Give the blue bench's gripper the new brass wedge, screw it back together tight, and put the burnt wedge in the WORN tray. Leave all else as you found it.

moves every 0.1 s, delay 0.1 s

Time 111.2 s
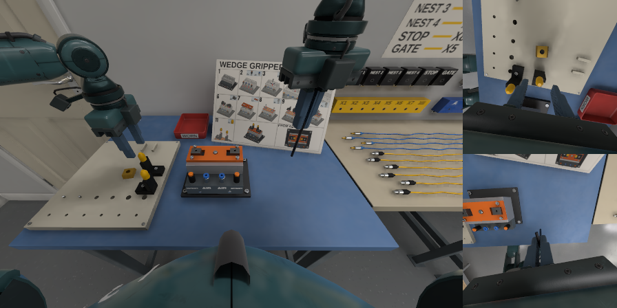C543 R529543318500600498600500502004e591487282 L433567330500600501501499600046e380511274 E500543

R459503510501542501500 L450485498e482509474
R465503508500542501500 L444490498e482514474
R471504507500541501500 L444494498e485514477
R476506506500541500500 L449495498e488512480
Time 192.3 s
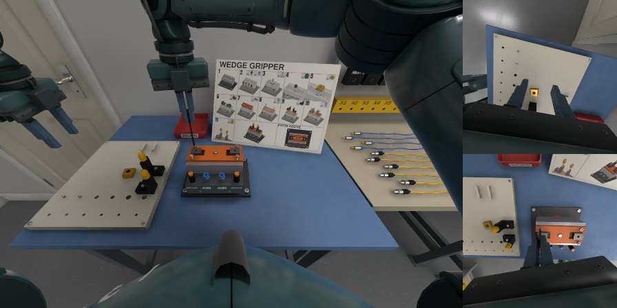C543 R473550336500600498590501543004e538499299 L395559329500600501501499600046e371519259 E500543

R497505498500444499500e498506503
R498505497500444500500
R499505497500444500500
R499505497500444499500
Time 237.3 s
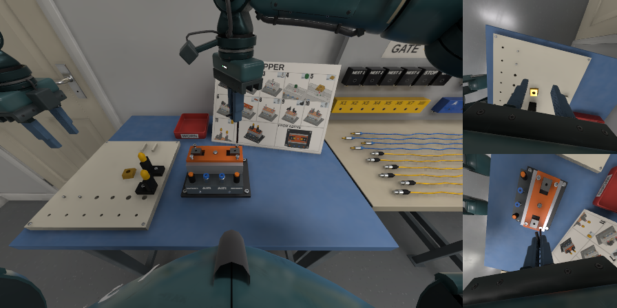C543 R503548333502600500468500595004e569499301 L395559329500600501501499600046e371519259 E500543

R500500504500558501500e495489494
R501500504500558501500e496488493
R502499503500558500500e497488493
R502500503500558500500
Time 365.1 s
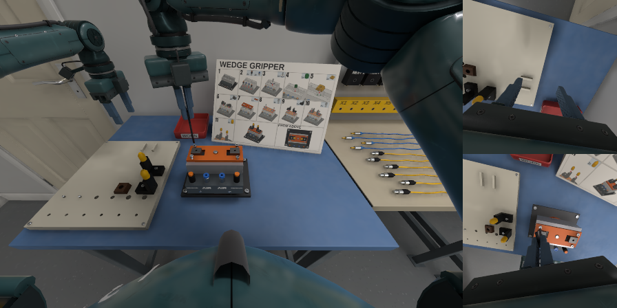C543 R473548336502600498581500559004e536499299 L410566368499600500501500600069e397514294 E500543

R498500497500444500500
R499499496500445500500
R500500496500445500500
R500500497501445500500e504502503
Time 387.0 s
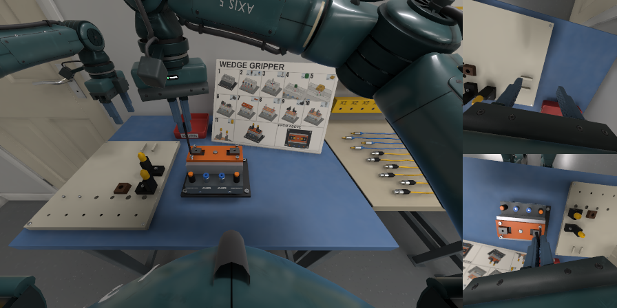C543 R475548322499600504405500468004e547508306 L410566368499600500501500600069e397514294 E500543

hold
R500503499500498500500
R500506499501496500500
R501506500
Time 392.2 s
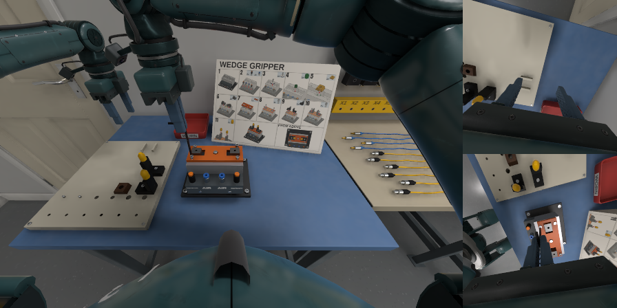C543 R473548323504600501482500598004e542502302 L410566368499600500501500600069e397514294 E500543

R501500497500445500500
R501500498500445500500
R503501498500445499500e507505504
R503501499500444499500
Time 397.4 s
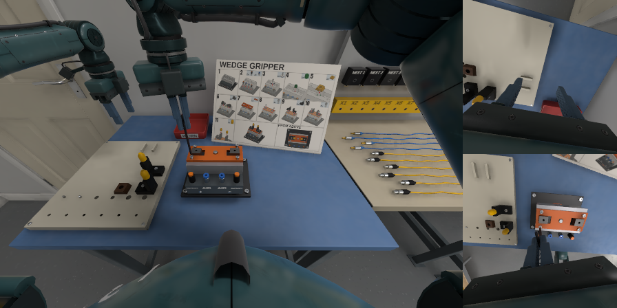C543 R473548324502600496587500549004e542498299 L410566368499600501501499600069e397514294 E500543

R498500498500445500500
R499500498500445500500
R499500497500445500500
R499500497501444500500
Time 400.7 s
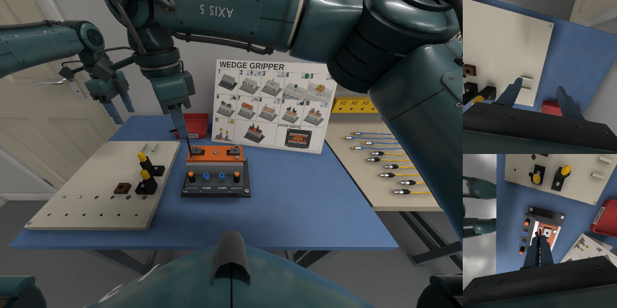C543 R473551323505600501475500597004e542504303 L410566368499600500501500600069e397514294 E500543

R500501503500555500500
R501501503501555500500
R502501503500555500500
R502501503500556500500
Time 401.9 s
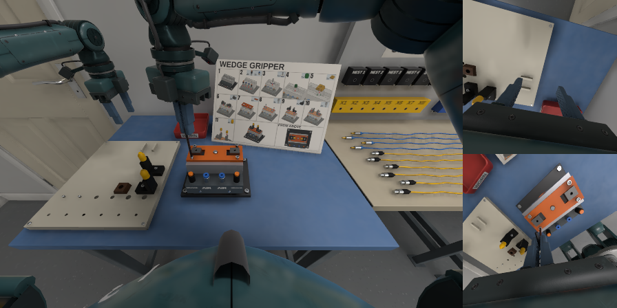C543 R475551325497600496578500437004e546491295 L410566368499600500501500600069e397514294 E500543

R502500497500555500500
R501500497500555500500
R500500497500555500500
R500499498499548499500e491484482
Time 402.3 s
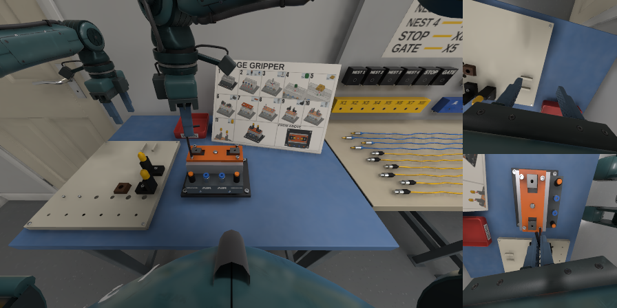C543 R476551323495600500506500400004e544484289 L410566368499600500501500600069e397514294 E500543

R500494500500509500500
R500489502500467500500
R500491503500448500500
R500497503500445500500
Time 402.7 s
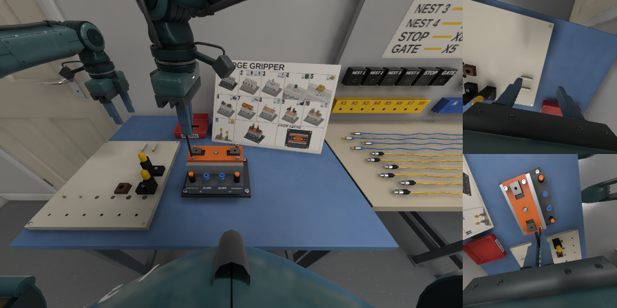C543 R476549324495600499511500401004e545485290 L410566368499600501501500600069e397515294 E500543

R498500503500445499500
R498500503500445499500
R498500502500445500500
R497500501500445500500
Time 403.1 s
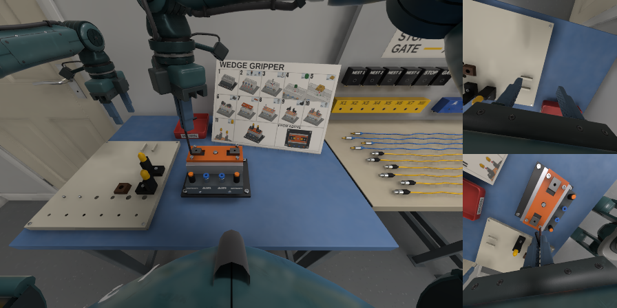C543 R475548325498600495581499441004e545493296 L410566368499600500501500600069e397514294 E500543

R497500500500445500500
R496501500500444500500
R497500500501445500500
R497500499501445500500e495507503
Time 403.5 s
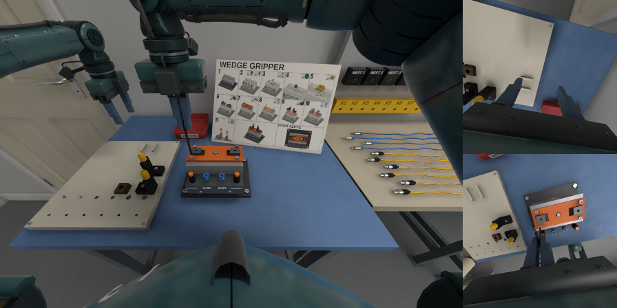C543 R474548325502600495598499520004e542498300 L410566368499600500501500600069e397514294 E500543

R497500498500445500500
R498500498500445500500
R498500497500444500500
R499500497500444500500
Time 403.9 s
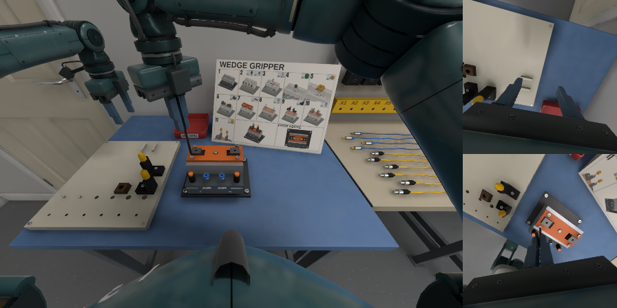C543 R473548324505600498551499586004e541501301 L410566368499600500501500600069e397514294 E500543

R500501497500445500500
R500500497500445500500
R501500497500445499500e504503502
R501500497500445499500
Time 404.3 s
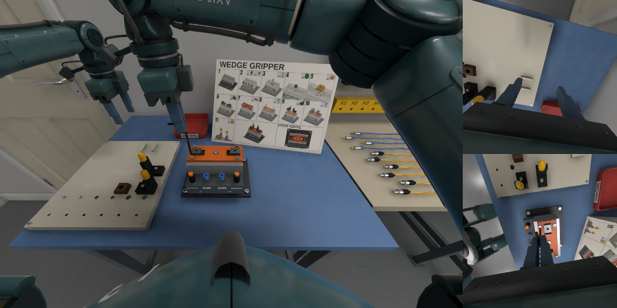C543 R472548323504600502471500596004e542504303 L410566368499600500501500600069e397514294 E500543

R502500497500445500500
R502500498500444500500
R503500499500444500500
R503500499500445499500
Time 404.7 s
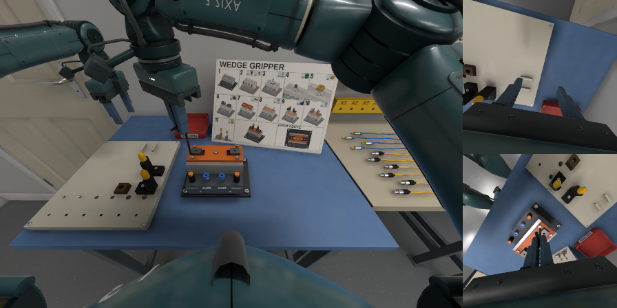C543 R473548322502600505409499542004e545507305 L410566368499600500501500600069e397514294 E500543

R503500500500445499500
R503500500500448500500
R502500500500468500500
R501500500500489500500
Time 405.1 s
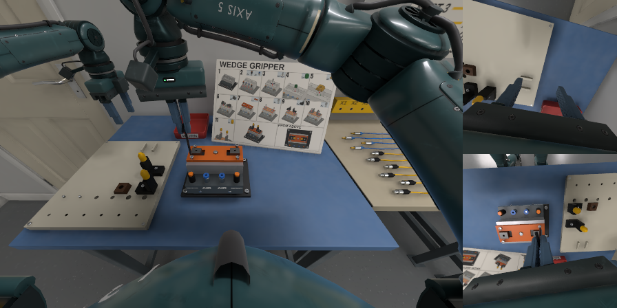C543 R475548321498600505406499467004e548511307 L410566368499600500501500600069e397514294 E500543

hold
hold
R500504500500496499500
R500508500501494499500
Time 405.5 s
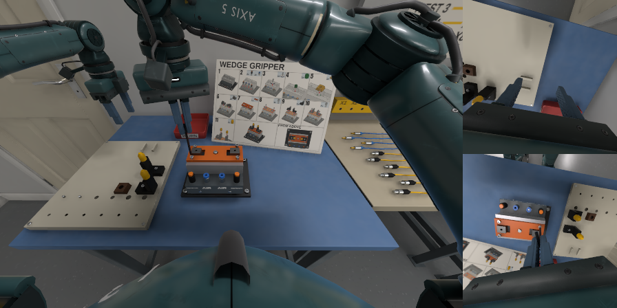C543 R475548322498600505407500463004e548511307 L410566368499600500501500600069e397514294 E500543

R500509500
R500507500500505500500
R498504500499526500500
R497502500499547500500
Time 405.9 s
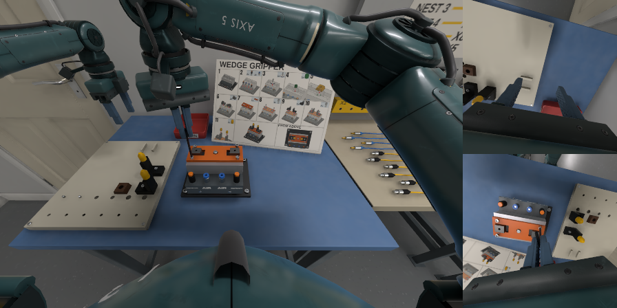C543 R475551322498600505406500466004e547512307 L410566368499600501501500600069e397514294 E500543

R497501500499556500500e493489495
R497501500500558500500
R497501501500558500500
R497501501500558500500
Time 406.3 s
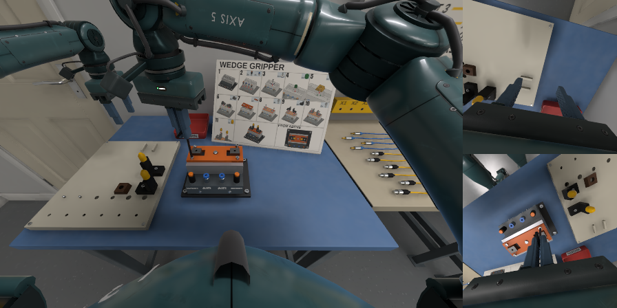C543 R473552322503600504412501547004e544508305 L410566368499600501501499600069e397515294 E500543

R497501502500558501500
R498501503500557501500
R499501503500557500500
R499501503500557500500
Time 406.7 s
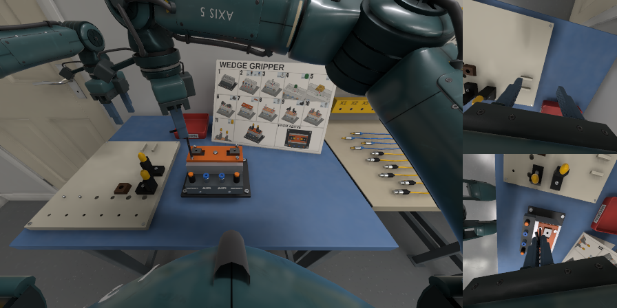C543 R473552323505600500478501598004e541505303 L410566368499600500501500600069e397515294 E500543

R500501503500558500500e499491495
R501501503500558501500
R501501503500557500500
R502501503500557500500
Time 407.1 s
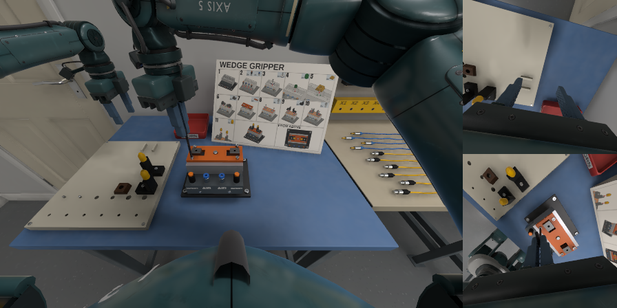C543 R473552324504600496560501580004e541502302 L410566368499600501501500600069e397515294 E500543

R502501502500558500500
R503501502500558500500
R503501501500557500500
R503501500500557500500
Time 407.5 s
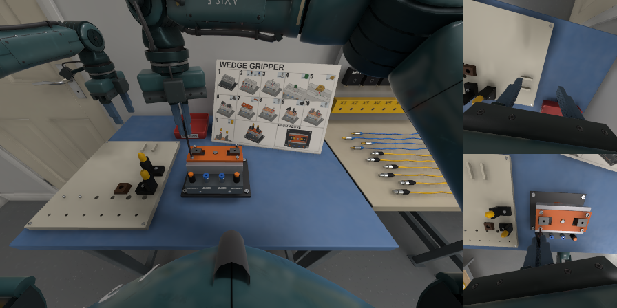C543 R474552325500600494600501506004e544498300 L410566368499600501501499600069e397515294 E500543

R503501499500557500500e505483489
R503501499500557499500
R502501498500558499500
R502501498500558500500
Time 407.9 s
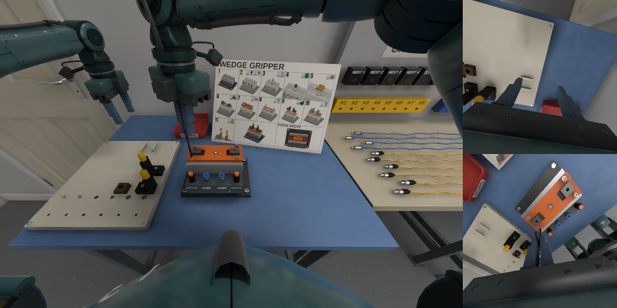C543 R475551325496600496577500436004e546492297 L410566368499600500501500600069e397514294 E500543

R501501497500558500500
R501501497500555500500
R500501499500535500500
R500501500500513500500
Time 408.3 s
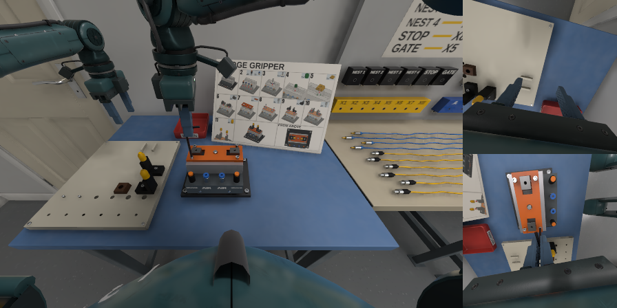C543 R476551323495600500498500400004e545484290 L410566368499600501501499600069e397514294 E500543

hold
hold
R500500501501496500500
R500499501501492500500
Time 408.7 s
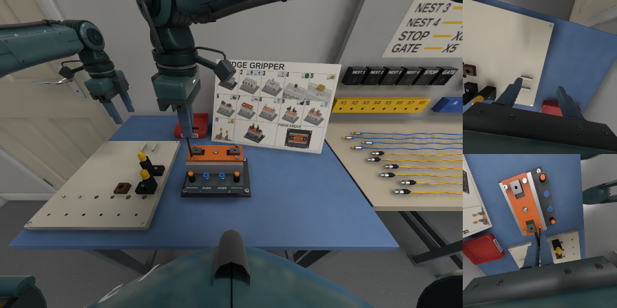C543 R476551323495600500494500400004e545484290 L410566368499600501501500600069e397514294 E500543

R500494501500493500500
R500490502500493500500
R503491504501475500500
R505496505501454500500
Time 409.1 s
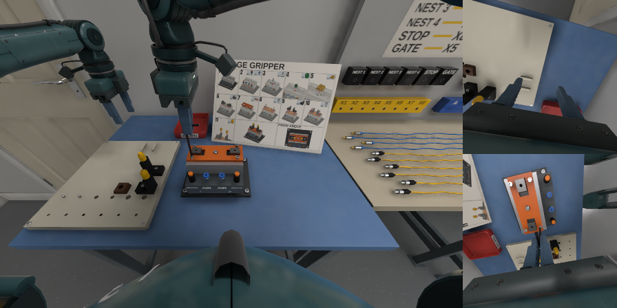C543 R476549324495600500509500400004e546486291 L410566368499600500501500600069e397514294 E500543

R508498507500444499500
R509497507500442499500
R511497506500442500500
R513497507500442500500
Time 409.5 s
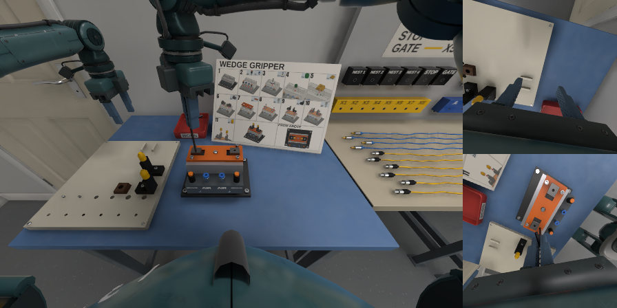C543 R479547326497600496579500439004e550493297 L410566368499600501501499600069e397514294 E500543

R515497508500442500500e508510508
R516496507501442500500
R516496506501442500500
R515497505500442499500
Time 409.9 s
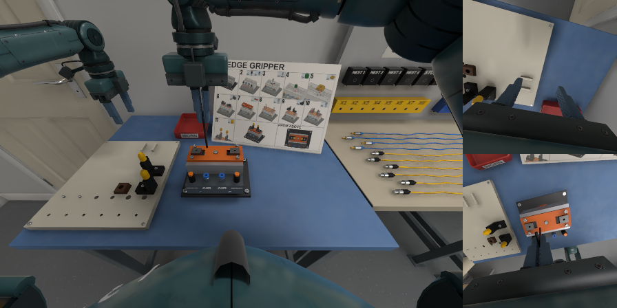C543 R486546330500600495598501522004e554497301 L410566368499600501501499600069e397514294 E500543

R514498505500442499500
R514498504500442500500
R514498502500442500500
R513499501500442500500
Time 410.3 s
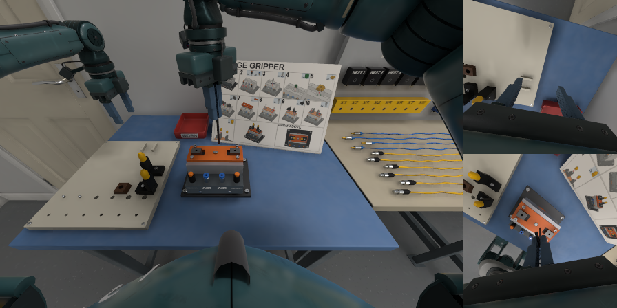C543 R492545331504600497546501589004e559502303 L410566368499600500501500600069e397514294 E500543

R513499502500442499500e513505502
R513499502500442499500e513505502
R512499501500442500500e515507502
R512500500500442500500e516503499
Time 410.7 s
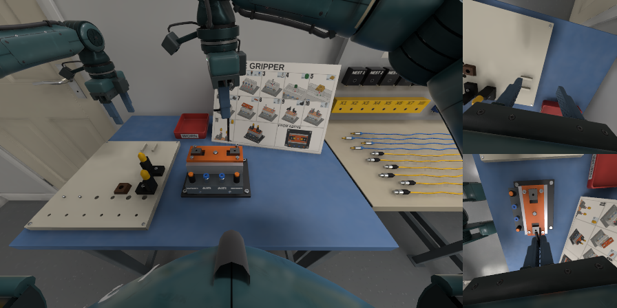C543 R498545332505600502461500592004e565505304 L410566368499600501501499600069e397515294 E500543

R511501501500442500500e515500498
R511501501500442499500e514505500
R509502501500442499500e513510502
R508504501500442500500e512512503
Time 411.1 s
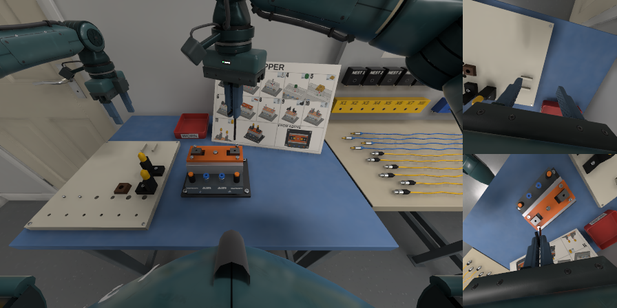C543 R503545332502600505405501530004e571507304 L410566368499600500501500600069e397515294 E500543

R506504502500442500500
R504504501500446499500
R501502501500466499500
R500500500
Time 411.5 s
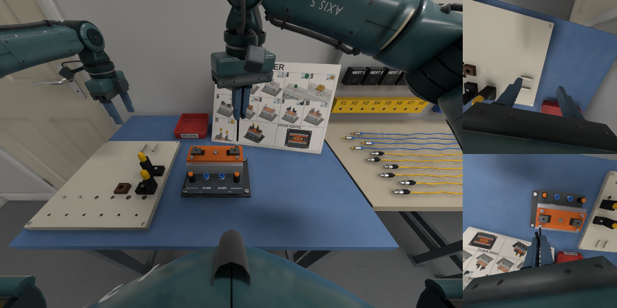C543 R505547333498600505412501452004e574512306 L410566368499600500501500600069e397514294 E500543

R500500500500498500500
hold
hold
R500504500500484500500
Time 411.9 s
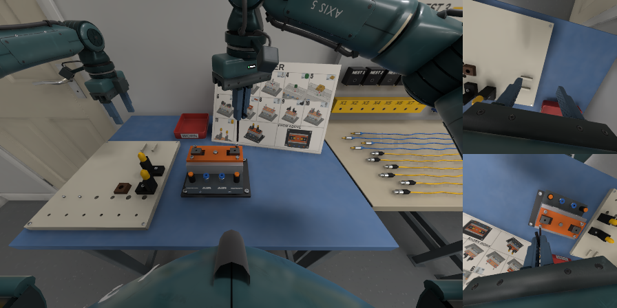C543 R505547333498600505415501448004e574512306 L410566368499600500501500600069e397514294 E500543

R501507500500469501500
R501507500500474501500
R501505500500487500500
R500506500
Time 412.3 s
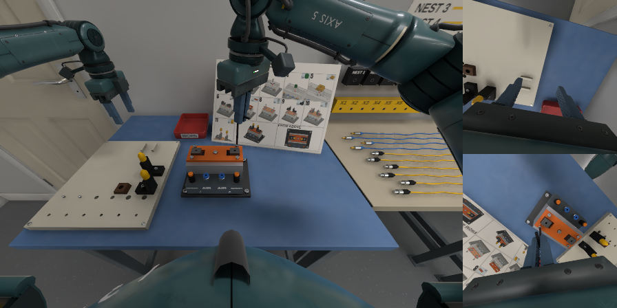C543 R505549333496600503437500422004e575515306 L410566368499600500501500600069e397514294 E500543

R500507500500506500500
R499504499500527500500
R498501498499547500500e497489497
R497501498499556500500
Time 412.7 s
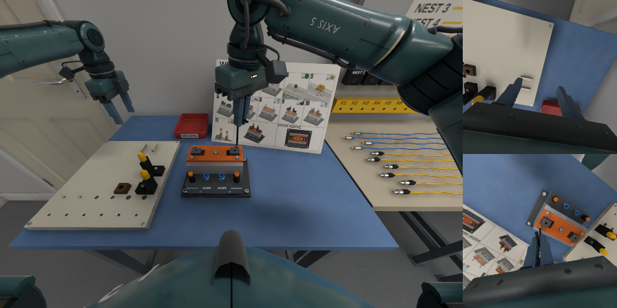C543 R505551333497600505413500450004e575514306 L410566368499600500501500600069e397514294 E500543

R497501499499558500500
R497501499499558500500
R497501500500558500500
R497501501500559500500
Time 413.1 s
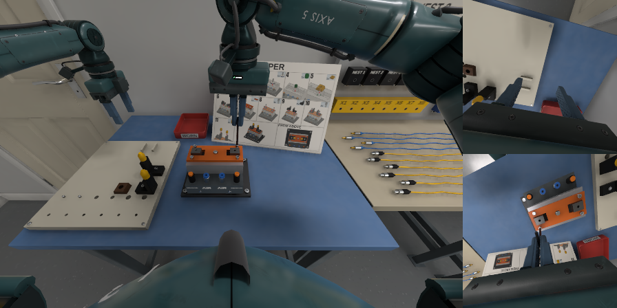C543 R504551333502600505406500534004e572509305 L410566368499600500501500600069e397514294 E500543

R497501502499559501500e492489497
R498501502500558501500
R498501502500558500500
R499501503500558500500
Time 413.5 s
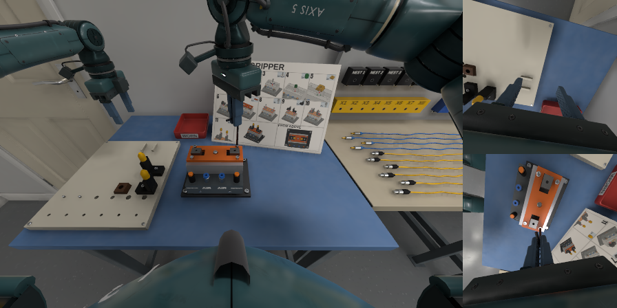C543 R503551334506600502467500594004e568505304 L410566368499600501501499600069e397514294 E500543

R500501503500558500500
R501501503500558501500
R501501503500558500500e499490495
R502500503500558500500
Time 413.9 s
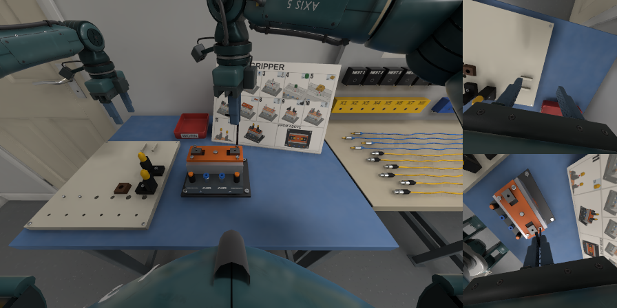C543 R503551335504600497551501586004e567502303 L410566368499600500501500600069e397514294 E500543

R502500502500558500500
R503500502500558500500
R503500501500558500500
R504500500500558500500e504487491
